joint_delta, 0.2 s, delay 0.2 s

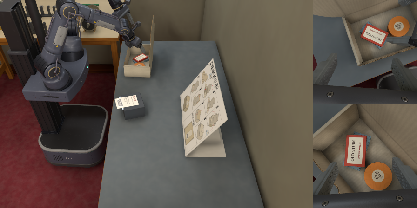R joints -47 41 -24 92 21 34 -41, 511 85 917, 28 41 -87, 80 -60 -2, 88. L joints -79 5 -67 111 -20 48 -5, 443 186 1007, 41 -7 -91, -40 -91 -11, 88. Torso joints 429. Base. Camera 708 -1362 1873, -4 71 -70, 100 6 0

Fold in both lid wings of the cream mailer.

R690369586571527556254500 L809628649305764600069500 B500500500
